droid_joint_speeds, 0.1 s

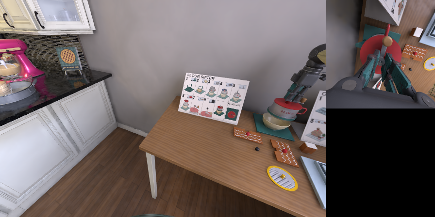R joints 118 33 54 53 -60 -89 -74, 958 -405 1049, 0 0 -100, -100 7 0, 16. Torso joints 532. Base. Camera 131 34 1397, 75 32 -58, 39 -92 0

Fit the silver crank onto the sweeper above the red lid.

[0.00, 0.00, 0.00, 0.00, 0.00, 0.00, 0.00, 0.71, 0.000, 0.000, 0.000, 0.00]
